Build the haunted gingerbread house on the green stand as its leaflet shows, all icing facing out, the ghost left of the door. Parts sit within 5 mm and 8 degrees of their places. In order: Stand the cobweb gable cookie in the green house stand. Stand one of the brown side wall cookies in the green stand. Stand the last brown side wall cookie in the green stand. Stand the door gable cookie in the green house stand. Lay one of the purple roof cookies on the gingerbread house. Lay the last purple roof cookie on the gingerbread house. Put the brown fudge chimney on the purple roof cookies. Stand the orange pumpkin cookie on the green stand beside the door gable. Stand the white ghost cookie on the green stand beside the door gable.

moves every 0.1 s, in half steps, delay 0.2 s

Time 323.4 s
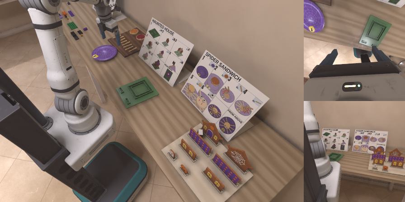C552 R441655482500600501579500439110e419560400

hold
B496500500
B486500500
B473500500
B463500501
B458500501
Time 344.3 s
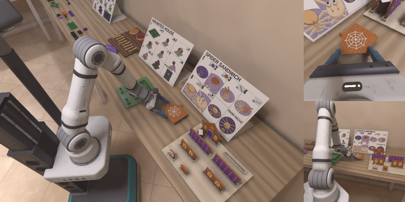C552 R518724410576564486481501402088e444605388

hold
R500496500
hold
hold
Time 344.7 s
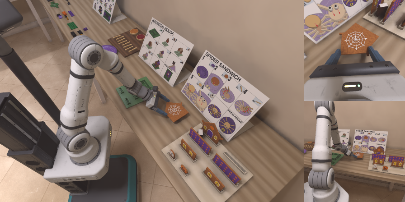C552 R518722410576564486481501402088e442603387

R500488502
R500476502499498504500
R497464504498496512500
R495458507497494520500
R490458510497492528500
R489462514498488534500
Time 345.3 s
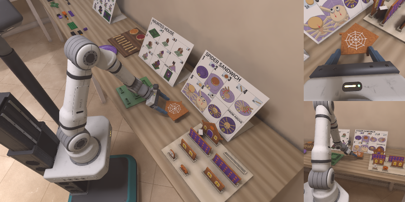C552 R518718411574566486482500402088e439601383

R489464518498486534500
R488464520500484535500
R486464524500482536500
R483462525500482536500
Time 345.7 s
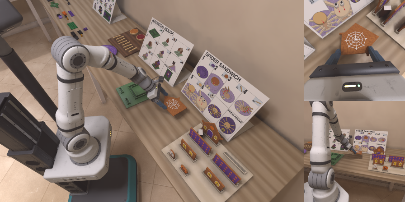C552 R516710413558581490490495401088e434597375

R481464529502482535500
R480464533502480533500
R480464535504478533500
R479464539504478533500
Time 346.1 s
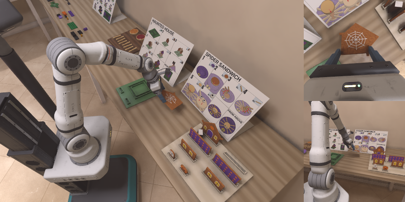C552 R513702419537593496504495400088e432595372

R479462541507476532500
R476462543507476532500
R476464543507476532500
R476468543507478532500
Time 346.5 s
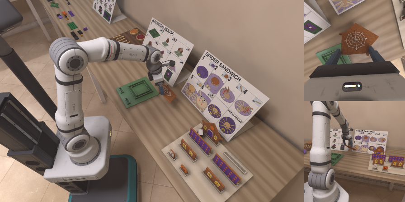C552 R508694427515599504521501402088e434596372

R476470543507480532500
R477472541507480532500
R477474541506480534500
R479478541508482534500
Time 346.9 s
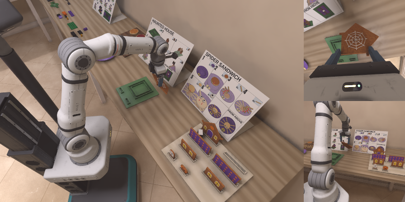C552 R503687436491599509535512407088e439599376

R479484541510482534500
R477488541513482533500
R477496541513484533500
R477504539513486533500
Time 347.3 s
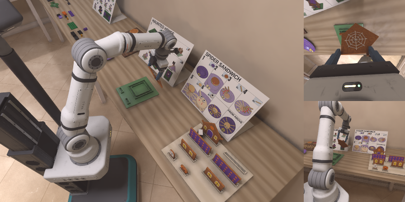C552 R499682444466593512543527414088e447604382

R480514533512486535500
R483520527514486535500
R486526520516488533500
R489530514517490531500
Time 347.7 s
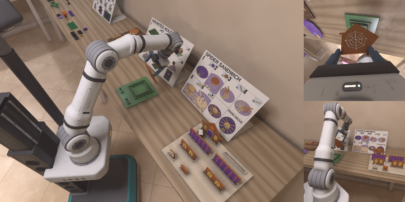C552 R494683452444581514544544422088e456611389

R490532510515490529500
R492534509514492525500
R493536505511494520500
R496536501508496514500
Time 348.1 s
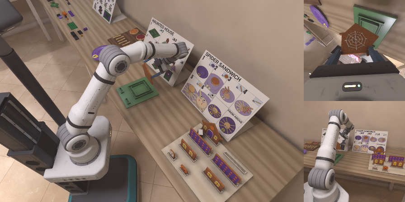C552 R491689456425564517538562432088e465620394

R498532502503498507500
R500522500
R500510500500500500500
R500504500
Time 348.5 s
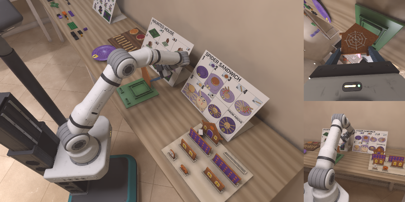C552 R491696456418555518533570437088e470626396

hold
hold
hold
R500502500
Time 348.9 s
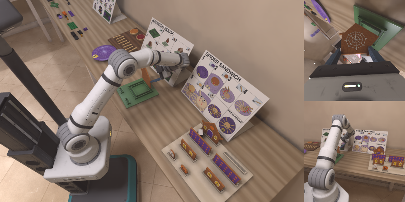C552 R491698457418555518533570437088e470627396

R502506498
R502508498
R504510499502500500500
R502510500
R502510500
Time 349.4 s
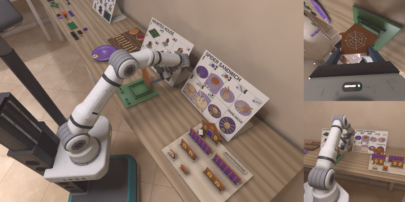C552 R491699456418555518533570437088e471627397

R502510500
R502510498
R502510498
R500510500
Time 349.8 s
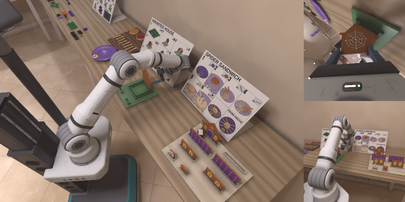C552 R492702456418555518533571437088e472629397

R500510500
R500512500
R500510500
R500510500
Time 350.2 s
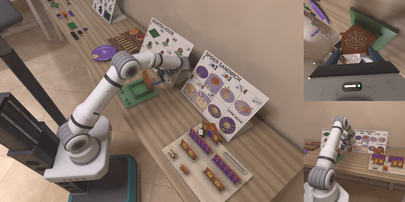C552 R492704456418555518533571438088e472630397

R500506500
R500504500
hold
hold
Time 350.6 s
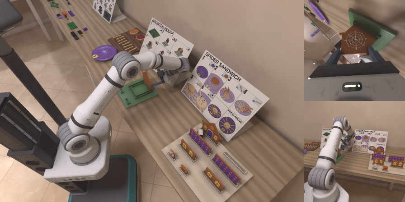C552 R492706456418555518533571438088e473631398

R500500498
hold
hold
hold
R500500500500500500514
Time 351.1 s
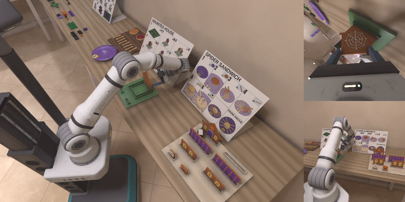C552 R492706456418555519533571438088e473631398

R500500500500500500511
hold
hold
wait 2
R504496499
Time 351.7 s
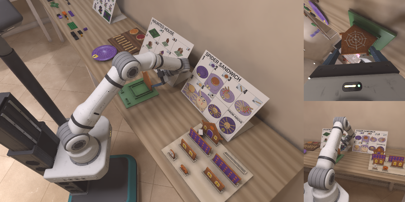C552 R492706456418554519533571438099e473631398

R513490496
R526482492500500500460
R539474487500500500460
R548474468501498494460
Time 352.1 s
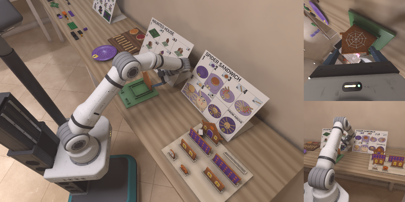C552 R493705456418555519533571438099e474631397

R555480443503496484500
R551488430506492475460
R541498428508490467460
R532504435507488463460
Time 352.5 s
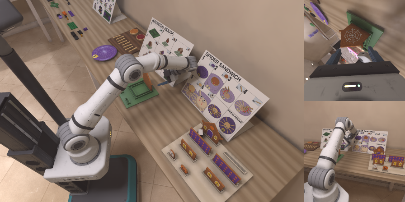C552 R503700449421558518537570439081e476631393

R529504440505488462465
R528504444505488462500
R528506446505486462500
R526504446503486462500
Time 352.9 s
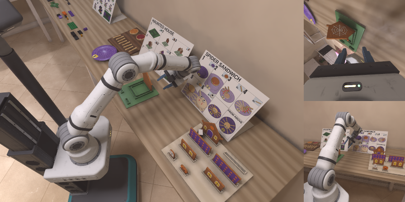C552 R510700435436576516558561446045e472622385

R528504446502486464500
R528502446502486464500
R528502444502486464500
R529502442500486464500
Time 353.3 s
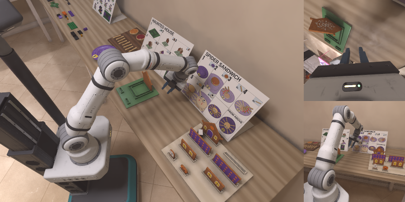C552 R516702424457589514577544454028e465613379

R531502440500484464500
R531500440498482463500
R531500438498482465500
R532500435498482465500
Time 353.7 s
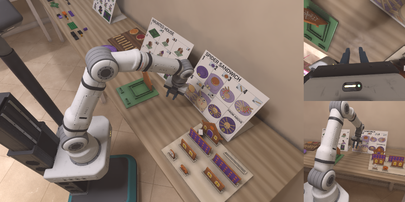C552 R522702412480597511590523463028e457606372

R534500433496482467500
R535498431496480467500
R535498427496478467500
R537498419493478468500
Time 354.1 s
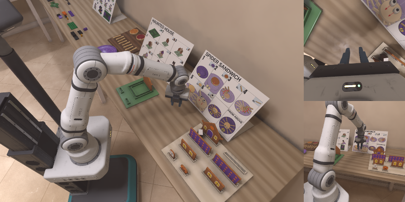C552 R530702397507599509597496477028e448600365

R540496414491476472500
R541498406488472478500
R542498398484470485500
R538500397482472497500
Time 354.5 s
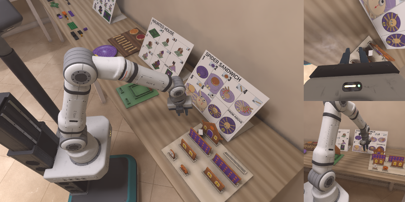C552 R537702382524597507597476493028e445598360

R534502400478474508500
R533500404477474516500
R531500404475476518500
R531500404473476516500
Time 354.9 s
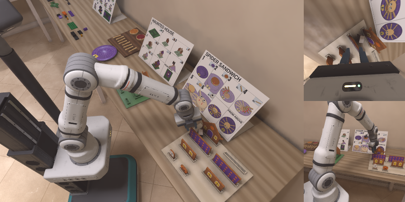C552 R546702358526597499595475519028e451600353

R532500402474474512500
R533500402472474509500
R536500401471474505500
R537502407473478501500
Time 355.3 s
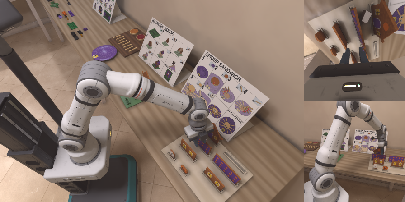C552 R552702341517598487592489537028e458604350

R533506414480482498500
R529512428484488497500
R524518445490492496500
R516520464494496497500
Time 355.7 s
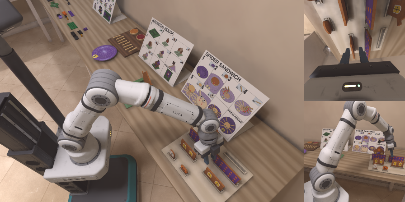C552 R560703319519594472584499554028e466609344

R510520477
R506514491
hold
R500500500
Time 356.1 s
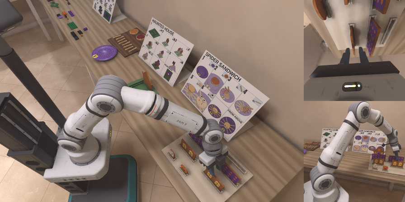C552 R563707312520593469583500556028e468611342

hold
hold
R498504500
R496508497
R497518493
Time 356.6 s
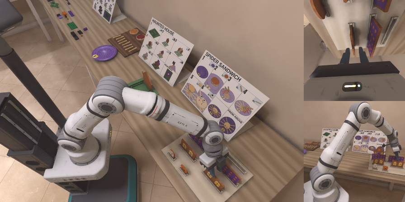C552 R563707312521593469583500556028e469612342

R497526491500498500500
R500534490
R504534489
R506530489
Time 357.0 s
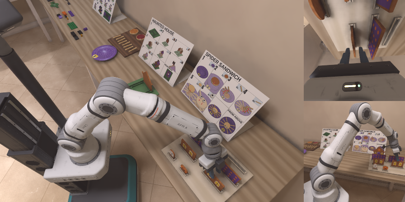C552 R563711311521593469583500556028e470612341

R506524491
R503516494
R503510496
hold
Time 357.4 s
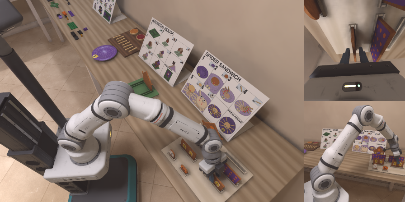C552 R564717309521593469583500556028e473615340

hold
R500500500500500500472
hold
hold
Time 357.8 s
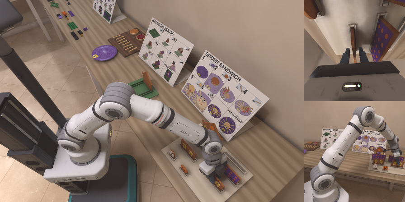C552 R564719308521593469583500556028e474616340

hold
hold
hold
R500498500
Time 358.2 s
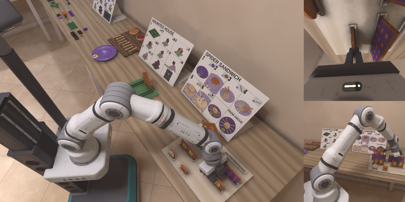C552 R564719308521593469583500556007e474616339

R500494500
R500490500
R498482502
R498474502
R500468500
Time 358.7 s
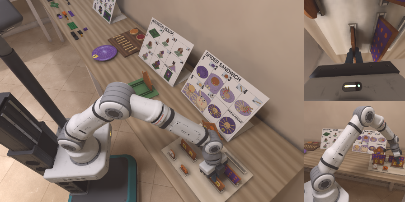C552 R564718308521593469583500556006e473616340

R500466498
R500474500
R500482500
hold
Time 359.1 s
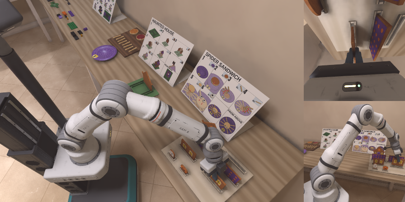C552 R564712308521593469583500556006e471614340

hold
hold
R500486502
R497472506
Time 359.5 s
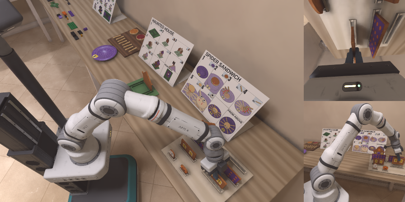C552 R564710308521593469583500556006e470613340

R489452514502496500500
R481440529504492501500
R468436553508484499500
R454442577511476498500
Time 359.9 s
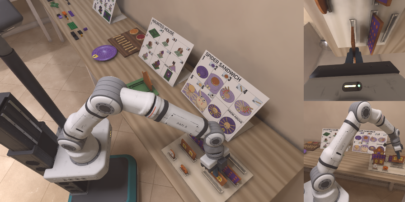C552 R562701311522593471581499559006e465609342

R443456592513470498500
R438470599513468498500
R437484603513466498500
R437492603513466498500
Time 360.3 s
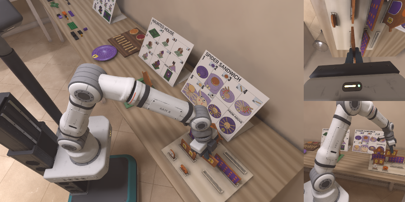C552 R553692326527594481570494571006e454602346

R437498603510466500500
R437500603508468499500
R435502604506468499500
R433502602504466501500
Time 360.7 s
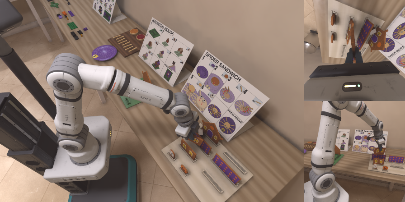C552 R540691348532595495551488585006e439595350

R434502600502466502500
R436502600500468502500
R435502602500468502500
R433504602500468502500
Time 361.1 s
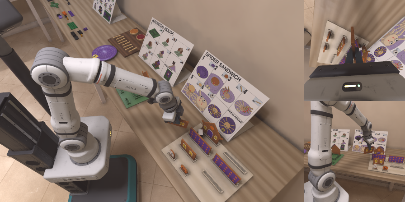C552 R526691369532595504530486595006e428592354

R434504600500468502500
R434502600500468502500
R436502600498468502500
R436502600496468499500
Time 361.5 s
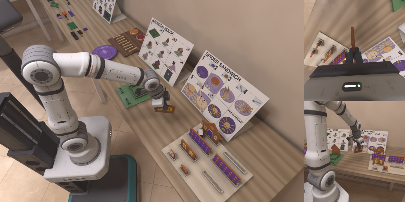C552 R513691390530595509508488599006e420591356

R436504600494468499500
R436506600494468497500
R438512601495468495500
R440518601497470491500
